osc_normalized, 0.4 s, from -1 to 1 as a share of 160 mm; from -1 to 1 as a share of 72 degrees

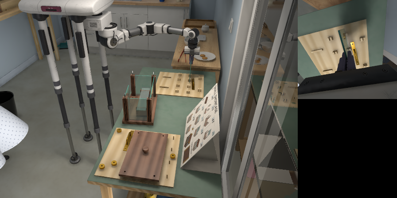R 819 158 151, 0 0 -100, 100 2 0, 4. Base. Camera 873 -1618 965, -18 82 -55, 98 20 -1

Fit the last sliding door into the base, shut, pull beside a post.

[0.000, 0.000, 0.088, 0.000, 0.000, 0.000, 1.00, 0.000, 0.000, 0.000]
